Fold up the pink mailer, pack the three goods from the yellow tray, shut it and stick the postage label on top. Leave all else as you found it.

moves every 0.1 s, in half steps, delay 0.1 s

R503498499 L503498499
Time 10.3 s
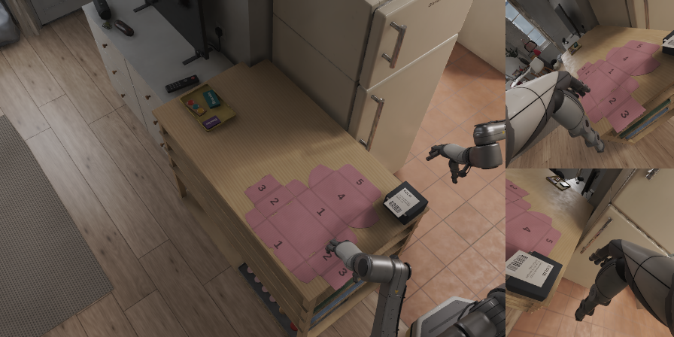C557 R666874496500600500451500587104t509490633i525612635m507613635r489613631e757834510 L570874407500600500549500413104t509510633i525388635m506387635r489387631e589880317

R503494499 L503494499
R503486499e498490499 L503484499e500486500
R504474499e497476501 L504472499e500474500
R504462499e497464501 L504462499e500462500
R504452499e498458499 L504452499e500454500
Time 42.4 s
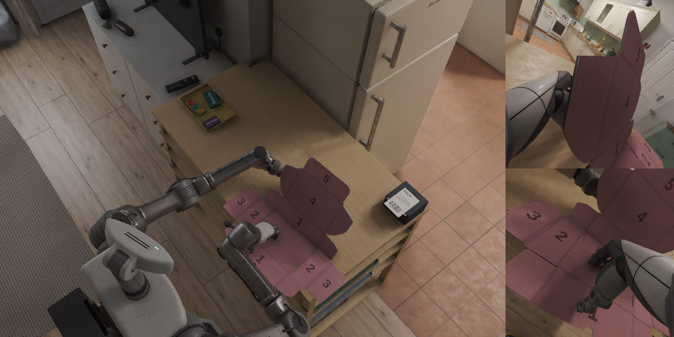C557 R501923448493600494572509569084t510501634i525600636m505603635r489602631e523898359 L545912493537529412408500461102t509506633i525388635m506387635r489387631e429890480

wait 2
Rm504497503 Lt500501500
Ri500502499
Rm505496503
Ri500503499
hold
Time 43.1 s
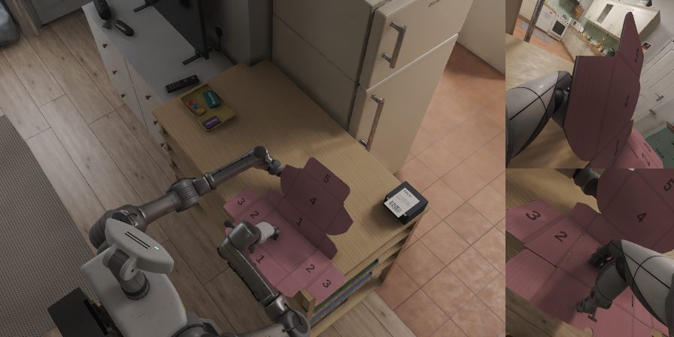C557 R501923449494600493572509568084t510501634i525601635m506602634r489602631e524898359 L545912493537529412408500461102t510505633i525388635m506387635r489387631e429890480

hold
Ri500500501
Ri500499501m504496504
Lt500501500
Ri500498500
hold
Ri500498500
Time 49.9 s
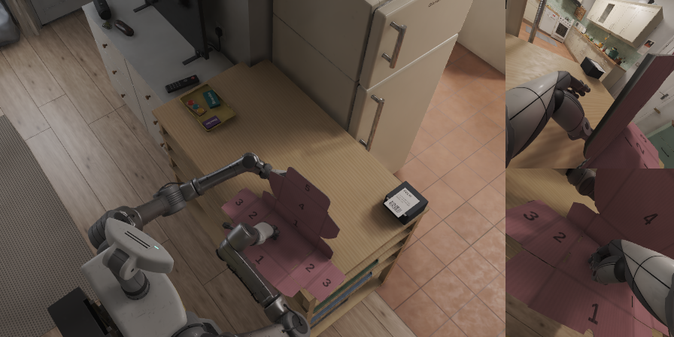C557 R500923449498600497572504570000t528588598i525604635m507599635r489602631e523898358 L536911488539533414409500458098t510502634i525388635m506387635r489387631e416898480

R493546489518494485500 L498500487503504503500
R494548492518494483500 L499498485507506504500
R496548492518496485500 L497498484511506504500
R498548493515496488500 L493498483514504503500
R499546496511494491500 L491498482516502501500
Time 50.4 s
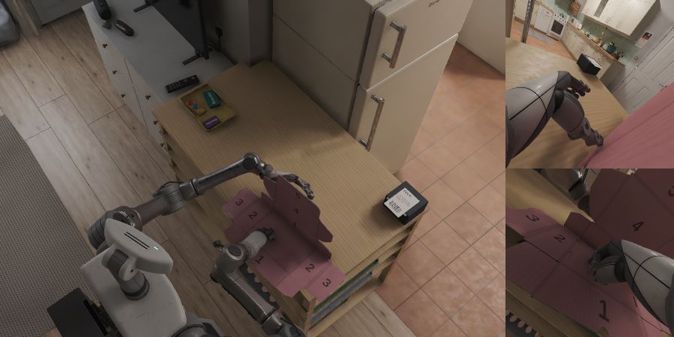C557 R500928447520596521567471568000t528588598i525604635m507601634r489602631e523902349 L535910484534540415407501463098t510502634i525388635m506387635r489387631e415897480

R499542497508496494500e501506479 L489498482520502503500
R502538501503496499500 L487500483522500503500
R503534503497496501500 L483502482525496502500
R503530503494498504500 L479506482527492503500
L475510481527490503500
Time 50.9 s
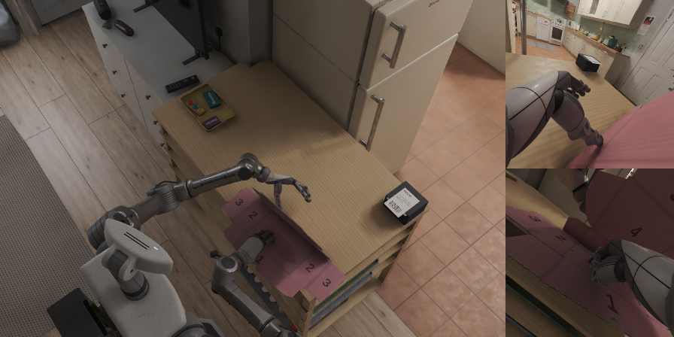C557 R500931447530590532561456565002t528589597i525605635m508609635r489602631e522904345 L532910480534557425407506463098t510502634i525388635m506387635r489387631e410898482

L475512481525490502500
L478516484521490501500
L481518487519492500500
L485518489517492499500
L488516492513494500500t499505499
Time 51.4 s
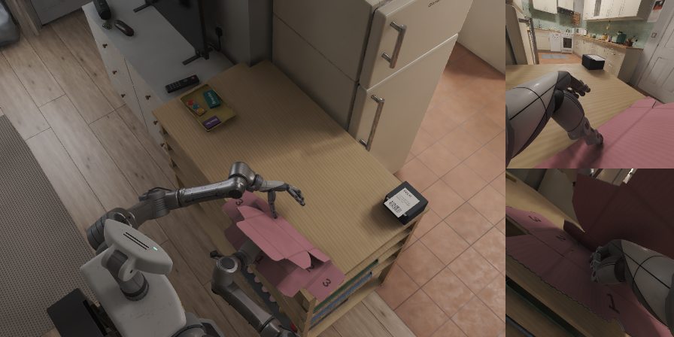C557 R500931447530590533561456565002t528589597i525605635m508609635r489602631e522905345 L527913477539571442411514457096t510499635i525388635m506387635r489387631e401903479

L491516495507494498500
Lt499507499
hold
hold
L499516497
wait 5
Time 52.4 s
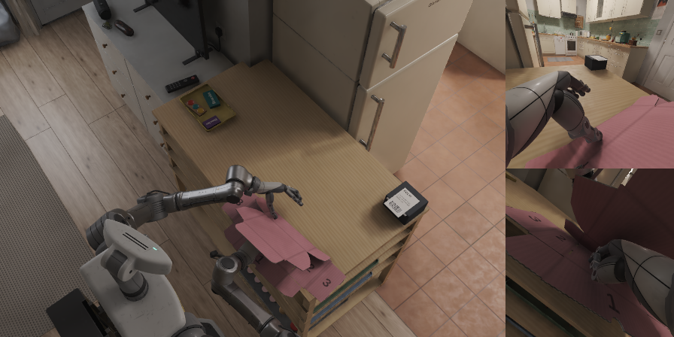C557 R500931447530590533561455565002t528589597i525605635m508609635r489602631e522905345 L525913477541573446412516455092t511495635i525388635m506387635r489387631e399905477

hold
hold
hold
hold
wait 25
L508506503498500499500
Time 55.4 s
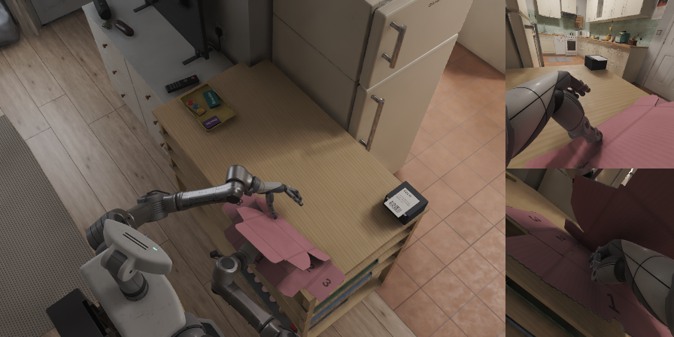C557 R500931447530590533561455565002t528589597i525605635m508609635r489602631e522905345 L525913477541573446412516455092t511495635i525388635m506387635r489387631e399905477

L516498508494500500500
L525492519484502499500
L530488529475504498500t499505499
L533492541473504499500
L533500545475500500500t500503499
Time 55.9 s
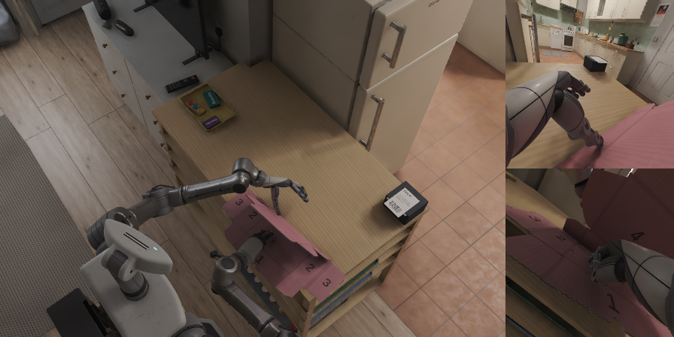C557 R500931447530590533561455565002t528589597i525605635m508609635r489602631e522905345 L531910481539565435411509455099t510503634i525388635m506387635r489387631e404901480

L526508553478492501500
L515514562484484505500t499505500
L487508569494482506500t499505500
L461494578504484508500
L443486582514488509500
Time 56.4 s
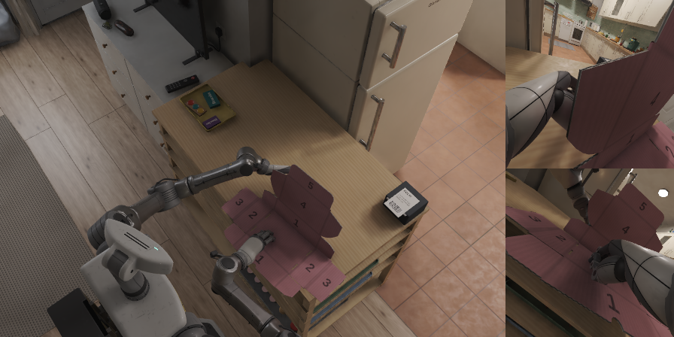C557 R500931447530590533561455565002t528589597i525605635m508609635r489602631e522905345 L533912497544556430416499446104t509510633i525388635m506387635r489387631e410896484

L434484583520490511500
L419488572525496515500
L404492554527502520500e424464537
L395492528530504523500
L392494501532508524500
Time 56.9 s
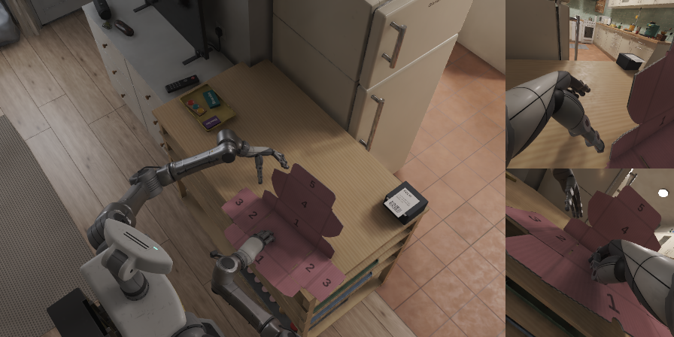C557 R500931447530590532561456565002t528589597i525605635m508609635r489602631e522905345 L511909516538575446419500442104t509510633i525388635m506387635r489387631e394889493

L406498466533516522500
L424502436531522521500
L440506416532530519500
L455508409530538517500
L481514413530544512500
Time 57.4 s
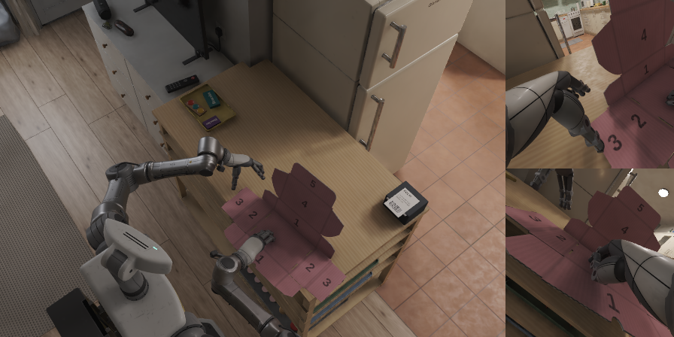C557 R500931447530590532561456565002t528589597i525606635m508610635r489602631e522905345 L488909504515594469409501458104t509510633i525388635m506387635r489387631e373883495

L506518420529548508500
L529524415530556504500
L538528412529560501500
L537534424523550500500
L528536442516538497500
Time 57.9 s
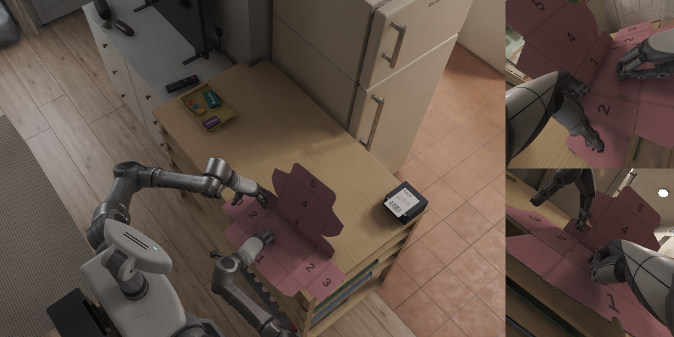C557 R500931447530590532561456565002t528589596i525606635m508610635r489602631e522905345 L491916482501600494400502506104t509510633i525388635m506387635r489387631e379883497

L515540469509522499500
L505538491
L500532500
L500522500
L500522500
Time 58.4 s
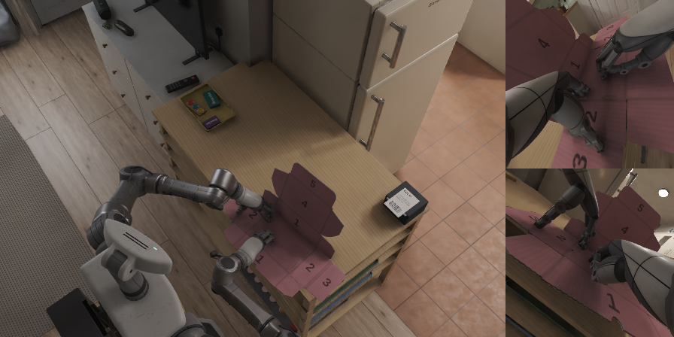C557 R500931447530590532561456565003t528589597i525606635m508610636r489602631e522905345 L494924477503600500402503520104t509510633i525388635m507388635r489387631e383887494

R504524501 L500522500
L497522501
L497522501m500498501
hold
Lt500497501m500498502
R506522502 Lm500497502
R505508504
R505492504494500506500
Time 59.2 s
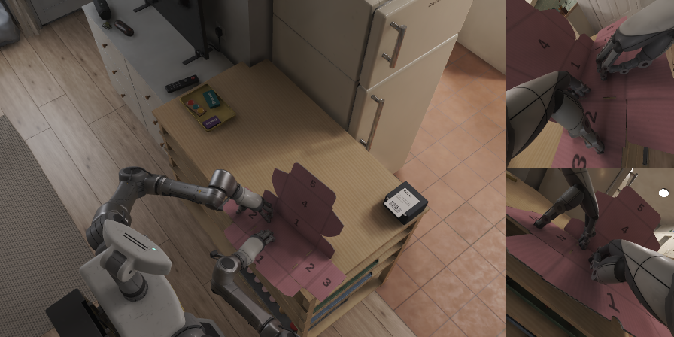C557 R500931447530590532561456565003t528589597i525606635m508611636r489602631e522905345 L494924477504600501402504520104t509512633i525388635m507389635r489387631e383887494

R502478501497500503500m501492502 Lt500496501
R496468494503500499500 L499524502m499496501
R488470485509500492500e502498501 L502524505498502506500
R478480478513502487500e496506494 L506524508t501495502m498495501
R470492475516504484500e483516494 L513524513498504506500t501494502m498494501
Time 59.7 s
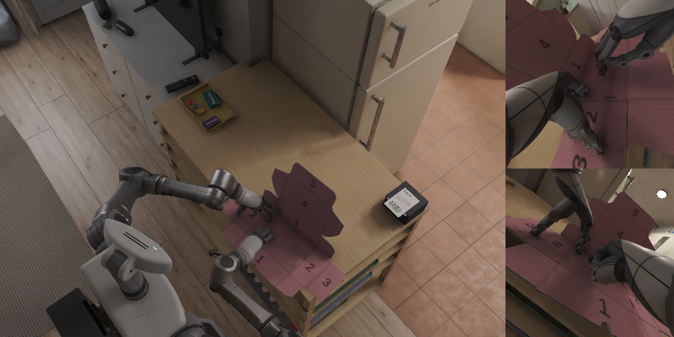C557 R499925446532589534561454564000t528589597i525605635m509602638r489602631e523904345 L495924477504600500402504520104t508513632i525388635m508390635r489387631e383887494

R463498473518504483500e475522494 L518522517498506506500t501493502m497493501
R463500473516506484500e472522497 L519522519500506506500t501493502
R466500476513506486500 L522524522500506506500t501493502
R476502483510504491500 L525524525499508504500m497496500
R486502491e480516491 L525522525499510504500t501492502m497498501
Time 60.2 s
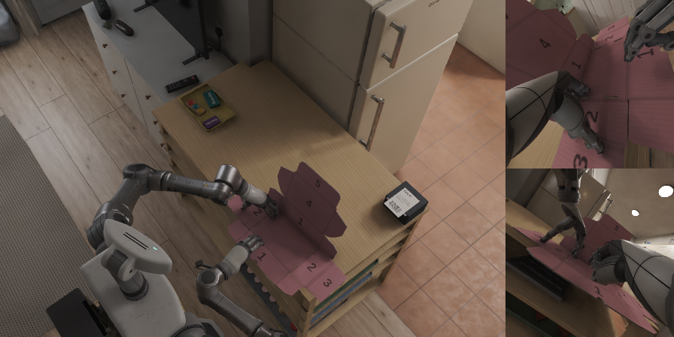C557 R490923440546577545555436553000t528589597i525605635m509602638r489602631e516909344 L499924481504600500403504525104t509512632i525388635m507384635r489387631e388885496

Re486512491 L517522518m497500501
R500500500500500500500 Lt501491503m498502501
R500500500 Lm498503501
Lt501490503m498504501
Lm498505502
